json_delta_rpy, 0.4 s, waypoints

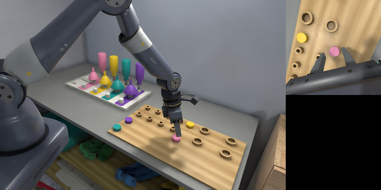R 332 -477 826, 4 -26 -96, -99 -17 0, 49. Base. Camera -334 -432 1326, 87 14 -47, 18 -98 4

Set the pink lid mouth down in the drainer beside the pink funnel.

{"arm": {"position": {"x": -0.1, "y": 0.4, "z": -39.8}, "rotation": {"roll": -0.1, "pitch": 0.0, "yaw": -0.2}}}
